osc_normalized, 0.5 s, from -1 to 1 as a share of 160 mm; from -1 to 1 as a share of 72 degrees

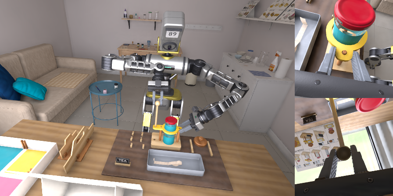R 451 -11 284, 77 10 -63, -10 99 5, 27. L 445 134 132, 6 -76 -64, -100 -8 0, 33. Base. Camera 1206 47 720, -87 -13 -48, -17 98 4

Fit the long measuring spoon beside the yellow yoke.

[0.001, 0.001, -0.059, 0.000, 0.000, 0.000, 1.00, 0.000, 0.000, 0.000, 0.000, 0.000, 0.000, 1.00, 0.000, 0.000, 0.000]
